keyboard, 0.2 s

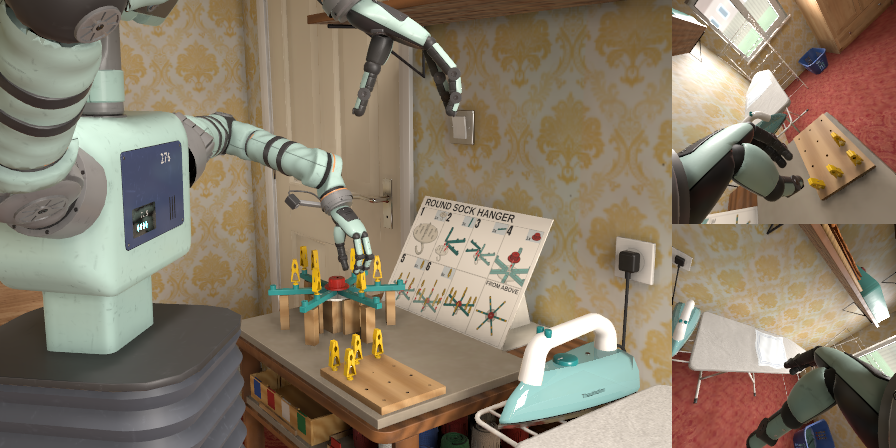R 73 30 760, 0 100 0, 98 0 -20, 81, tips 13 -10 103, 18 89 104, 3 90 105. L 19 349 1281, -1 100 1, -66 -1 75, 22, tips 13 -22 104, 18 -57 105, 4 -56 105. Base. Camera 567, -1 20 98, 100 3 0

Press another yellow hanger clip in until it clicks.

L> a4 f20 s38 e2
